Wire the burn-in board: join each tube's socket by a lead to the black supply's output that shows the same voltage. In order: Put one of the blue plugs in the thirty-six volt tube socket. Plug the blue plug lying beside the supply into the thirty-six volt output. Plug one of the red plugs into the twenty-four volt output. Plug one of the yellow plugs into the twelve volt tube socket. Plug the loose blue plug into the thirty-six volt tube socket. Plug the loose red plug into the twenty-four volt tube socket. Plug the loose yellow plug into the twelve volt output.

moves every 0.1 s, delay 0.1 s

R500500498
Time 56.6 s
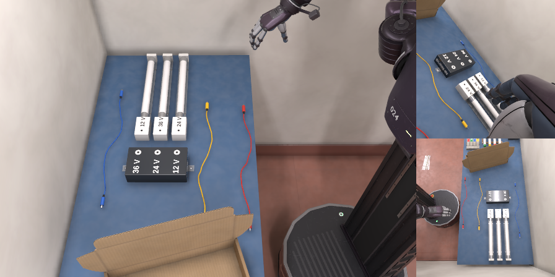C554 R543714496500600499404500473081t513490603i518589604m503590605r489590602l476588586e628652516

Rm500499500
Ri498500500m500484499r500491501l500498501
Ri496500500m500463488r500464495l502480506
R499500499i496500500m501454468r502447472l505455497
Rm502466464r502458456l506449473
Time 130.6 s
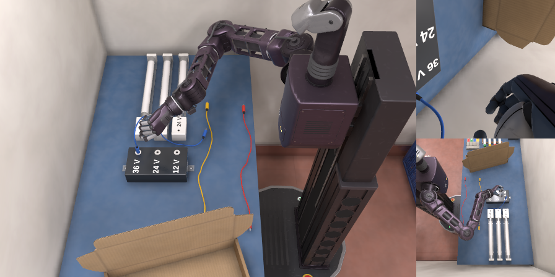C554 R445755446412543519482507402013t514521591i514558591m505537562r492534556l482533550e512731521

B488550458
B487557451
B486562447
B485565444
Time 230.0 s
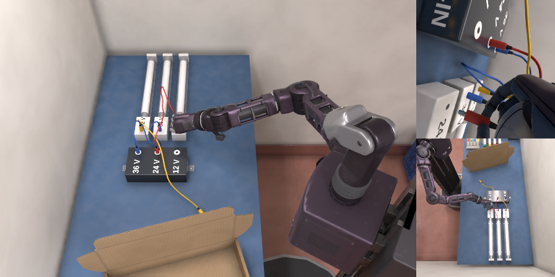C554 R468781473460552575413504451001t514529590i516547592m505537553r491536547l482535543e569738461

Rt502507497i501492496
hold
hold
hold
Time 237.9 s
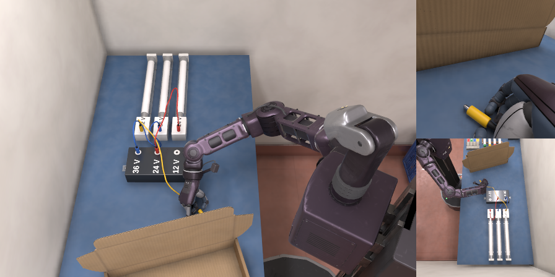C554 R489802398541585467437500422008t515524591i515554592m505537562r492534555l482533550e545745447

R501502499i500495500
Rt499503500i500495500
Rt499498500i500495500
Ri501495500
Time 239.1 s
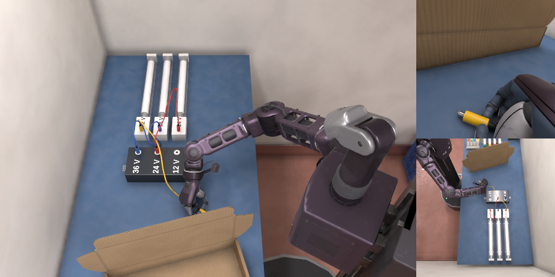C554 R490802398541585467437500422002t515527590i516546591m505537557r492534551l482533546e545745447

hold
R500499499i503485490m500500498r500500498l500501498
R500496499
R500491499
R500485499t501513494i502488493m500501498r500501498l500501499
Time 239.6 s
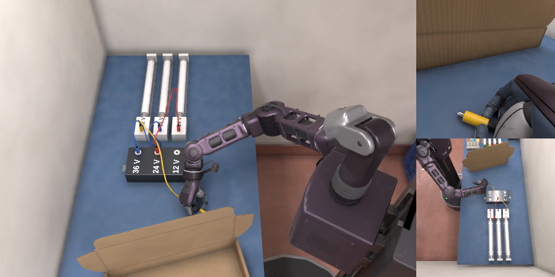C554 R490801398541585467437500422001t515528590i516546592m505537555r492534549l482534544e545744447

R500481499t500508497i501492496
R500480499l500501499e500488508
R501484499t501509496r500501499
Ri502491495
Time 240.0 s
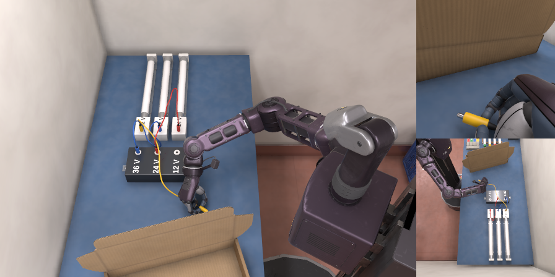C554 R489794398541585467437500422002t514527590i515546592m505538553r492535547l482535543e545740450

hold
hold
hold
hold
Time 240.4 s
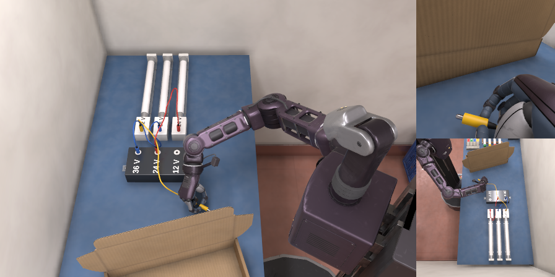C554 R490793398541585467437500422002t514527590i518546592m505538553r492536547l482536543e546740450

hold
R499491501502500502500
R499481503504501506500
R498463507508501513500
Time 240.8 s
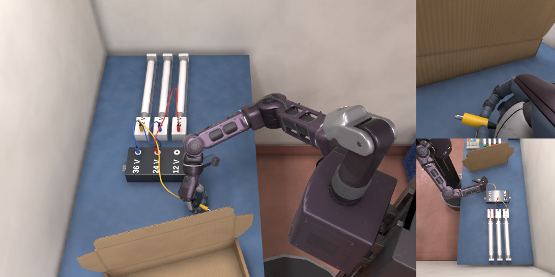C554 R489791398540586468437500422002t514527590i518546592m505538553r492536547l482536543e546738452

R497450510511502518500
R496439513514502522500t502510495
R496436513515503523500t502512495i500489493e519457522
R495434514516503523500t503514494i501487492
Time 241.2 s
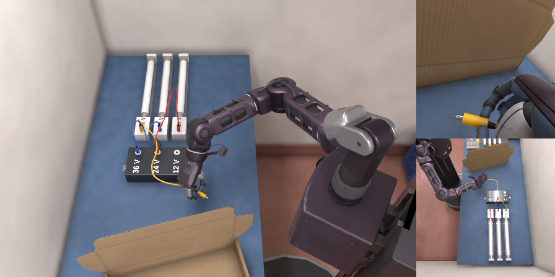C554 R487772403516597482436496423002t514527590i518546592m505538553r492536547l482536543e553725461

R495435515516504523500t502512494i500489493r499501500
R493442519516504524500t503513493i502488492
R491452525516504524500t502512494i502489493
R485469536517504523500t502511495i501490494
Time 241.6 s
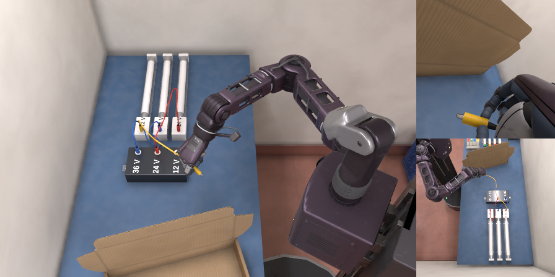C554 R484748411484599504434492426002t514528591i516546592m505538553r491536547l481536543e560712465

R481486546517505523500t502509496i502491495
R479506549517505523500t502510495
R481521547517506523500
R484539539517506523500t502512494i502489493
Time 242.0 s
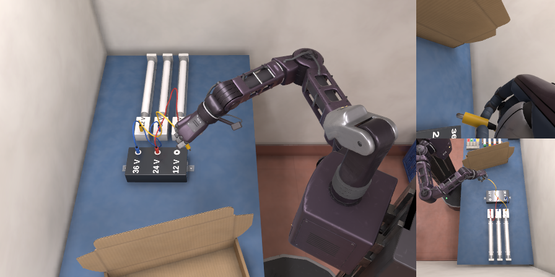C554 R476744430456586527432488428002t514527591i516546592m505538553r491536547l481536543e569715467

R486551532517506523500t502514493i502487492
R489558526517506522500t502515492i503486491
R490557522517506521500t502517491i503485490
R493550515514505517500t503518490i504483488
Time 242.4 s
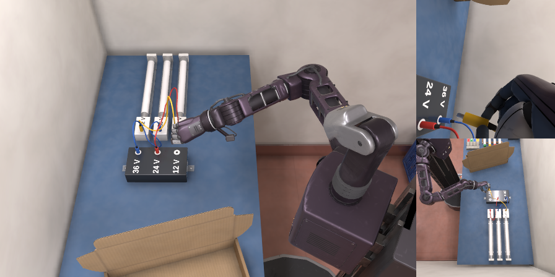C554 R470762443437561548430483430002t513528591i516546592m505538553r491536547l481536543e575735463

R495542509510504512500
R497530504
R498520501502501502500t503516491i503485490
R499510500t502512495i502489494
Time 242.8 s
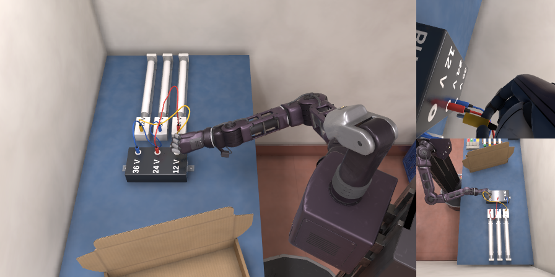C554 R468776448432546557430481431002t513528591i516546592m505538553r491536547l481536543e577749456

Rt502509496i502491495
hold
hold
hold
